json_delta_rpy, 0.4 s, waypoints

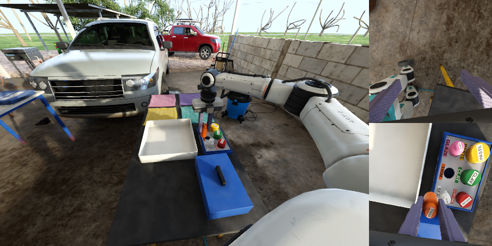R 530 -368 160, -1 0 -100, -34 -94 0, 31. L 320 321 338, 0 0 -100, 100 0 0, 128. Base. Head -29 37. Camera 146 -42 573, 70 -38 -61, -48 -88 0

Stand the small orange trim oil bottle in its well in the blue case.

{"right": {"position": {"x": 39.0, "y": -57.1, "z": -16.8}, "rotation": {"roll": 0.0, "pitch": -0.5, "yaw": -2.8}, "grip": 0.20}, "left": {"position": {"x": -0.1, "y": -0.1, "z": 0.0}, "rotation": {"roll": 0.0, "pitch": 0.0, "yaw": -0.1}}, "base": {"forward": -0.1, "left": 0.0, "turn_left": 0.0}, "head": {"pan": 0.1, "tilt": 0.1}}
